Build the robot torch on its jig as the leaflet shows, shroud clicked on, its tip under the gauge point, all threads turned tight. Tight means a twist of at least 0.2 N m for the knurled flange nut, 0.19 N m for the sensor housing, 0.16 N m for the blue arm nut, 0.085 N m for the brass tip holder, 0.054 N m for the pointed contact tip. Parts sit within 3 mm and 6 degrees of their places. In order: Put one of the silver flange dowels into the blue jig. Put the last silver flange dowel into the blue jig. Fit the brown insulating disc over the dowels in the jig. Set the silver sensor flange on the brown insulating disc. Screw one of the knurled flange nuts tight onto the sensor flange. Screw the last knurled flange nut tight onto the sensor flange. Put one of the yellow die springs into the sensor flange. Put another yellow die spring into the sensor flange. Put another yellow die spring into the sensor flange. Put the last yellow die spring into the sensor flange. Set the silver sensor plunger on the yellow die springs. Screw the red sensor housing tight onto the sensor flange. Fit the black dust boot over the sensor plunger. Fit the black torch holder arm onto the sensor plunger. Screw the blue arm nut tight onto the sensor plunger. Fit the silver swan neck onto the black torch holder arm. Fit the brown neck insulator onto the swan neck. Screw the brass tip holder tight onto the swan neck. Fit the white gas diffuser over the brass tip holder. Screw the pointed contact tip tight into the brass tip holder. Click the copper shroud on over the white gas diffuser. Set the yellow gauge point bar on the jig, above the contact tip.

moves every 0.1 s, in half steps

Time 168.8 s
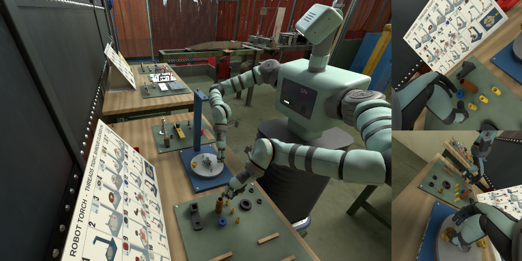C533 R531638409500600499487499401019t510531599i520564605m506563605e533596507 L537634353500600500587500550012t514478590i514444591m505463562e609562318

Rt505465502
Rt506466503
Rt507467503
Rt508468503
Rt509469503
Rt510470503
Rt511471503
Rt511471504
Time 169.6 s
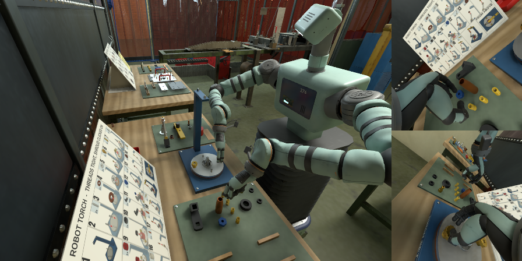C533 R530638409500600499487499401019t513531597i520564605m506563605e534596507 L536634353500600500587500550012t514478590i514444591m505463562e609562318

Rt512471504
hold
Rt512471504
Rt503479507i500495500m500495500
R510510513501502498500t500482507
R510510513501504498500t500484507i500495500m500495500
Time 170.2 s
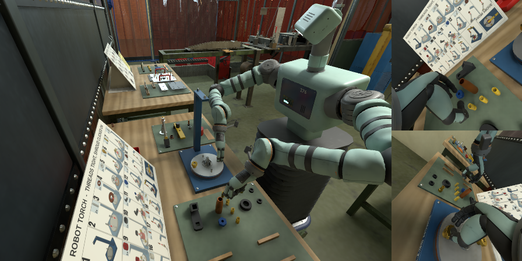C533 R531638410500600500486500401012t512535598i520560605m506559605e534596507 L537633353500600500587500550012t514478590i514444591m505463562e609562318

R507510511500506500500t500486507i500495500m500495500
R505510509500506500500t501488507i500495500m500495500
Rt502489506i500495500m500495500
R504512508501504498500t502490506i500494500m500495500
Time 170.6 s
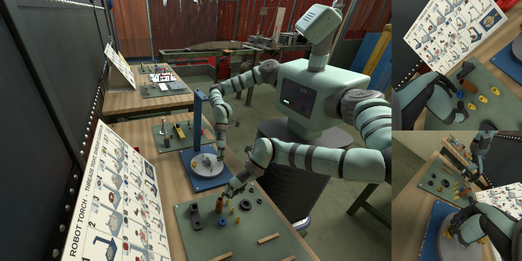C533 R531638410500600499483499402003t511538599i520554605m506554606e534597507 L537633353500600500587500550012t514478590i514444591m505463562e609562318

R503512505501506498500t502490505i500495500m500499500
R503512505501514498500t502491505i500494500
R502514507500534500500t502493504i500497500
R503514505500548500500t502493504i499499499
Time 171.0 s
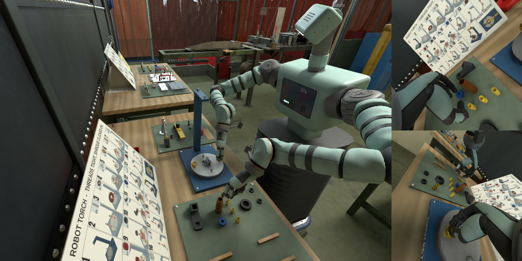C533 R531638410500600499465499406001t511539601i521551606m506555606e534598506 L537633353500600500587500550012t514478590i514444591m505463562e609562318

R503514505501552498500t502493504
R503514505501552498500t502494504
R503514505501552498500t502494504
R503514505500552500500t502495504i500498500
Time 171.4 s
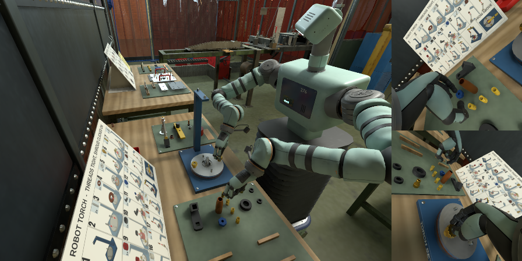C533 R531638410500600499432500427000t511541601i520553606m506556606e536602502 L537633353500600500587500550012t514478590i514444591m505463562e609562318

R503514505500552500500t502495503
R505514504501552498500t502495502i499496499m500496499
R505514504501552498500t503505497i498490497m499490496
R505514504503552500500t504515491i497484494m499485493
